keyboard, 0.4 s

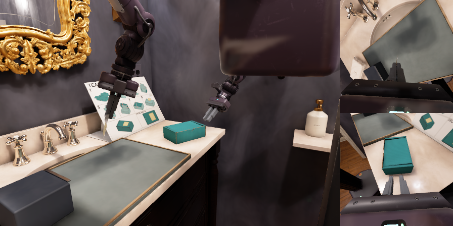R 179 274 965, -63 67 -39, -53 0 85, 16. L -192 150 605, -36 93 -9, 87 37 33, 0. Base. Camera 344, -1 24 97, 100 3 0

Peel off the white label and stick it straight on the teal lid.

L> d45 r4 w86 i2 e24 j4
